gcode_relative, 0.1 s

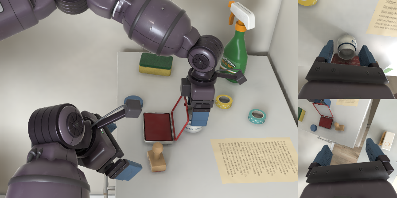R 708 -59 183, 57 42 -70, 46 -88 -15, 94. L 908 217 51, 1 0 -100, -1 -100 0, 71. Camera 698 -688 816, 7 78 -63, 100 -4 6

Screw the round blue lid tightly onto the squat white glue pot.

T2 G91 G1 X0.0 Y0.0 Z0.0 A0.0 B0.0 C-0.2 S31.0
